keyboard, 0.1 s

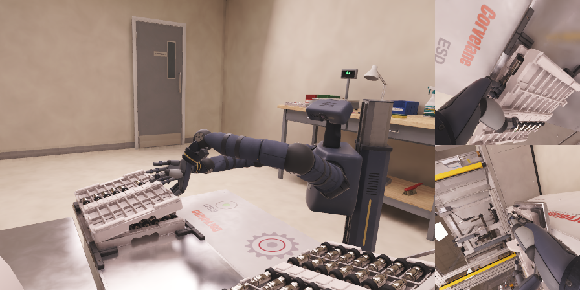R -185 299 1113, -29 -62 -73, -79 58 -18, 29, tips 56 104 74, 26 141 101, 5 154 102, -18 145 97, -40 123 85. L -185 354 925, -93 30 -23, -30 -95 -2, 51, tips 15 -14 124, 21 -80 125, 4 -80 126, -12 -81 122, -28 -83 109. Camera 1158, 1 21 98, 100 -4 0

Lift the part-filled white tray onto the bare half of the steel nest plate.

R> x1 L> a2 q2
